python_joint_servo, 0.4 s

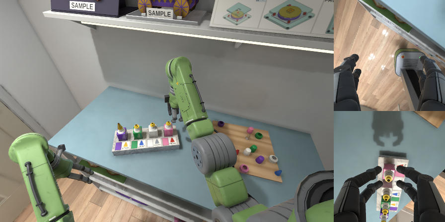R joints -7 17 82 18 113 156 -64, 579 -136 178, 0 1 -100, -100 -7 0, 31, tips 19 -23 147, 18 23 147, -18 23 146, -18 -23 146. L joints 24 -35 86 67 74 -164 140, 396 334 74, 0 0 -100, 0 -100 0, 126, tips 18 74 147, 18 -74 147, -18 -74 147, -18 74 147. Torso joints 714. Base. Head -10 45. Camera 114 -13 694, 70 -12 -71, -17 -98 0
right.servo_j([-0.119, 0.289, 1.425, 0.313, 1.975, 2.727, -1.123])
right.gripper.move(0.031)
right.move_thumb(0.019, -0.023, 0.147)
right.move_index(0.018, 0.023, 0.147)
right.move_middle(-0.018, 0.023, 0.146)
right.move_ring(-0.018, -0.023, 0.146)
left.servo_j([0.411, -0.618, 1.501, 1.176, 1.290, -2.854, 2.449])
left.gripper.move(0.126)
left.move_thumb(0.018, 0.074, 0.147)
left.move_index(0.018, -0.074, 0.147)
left.move_middle(-0.018, -0.074, 0.147)
left.move_ring(-0.018, 0.074, 0.147)
torso.move(0.714)
base.move(0.000, 0.000, 0.000)
head.move(-0.173, 0.784)

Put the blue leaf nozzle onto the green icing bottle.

right.servo_j([0.073, 0.111, 1.508, 0.398, 1.995, 2.699, -1.154])
right.move_ring(-0.018, -0.024, 0.146)
left.servo_j([0.410, -0.620, 1.502, 1.177, 1.289, -2.854, 2.450])
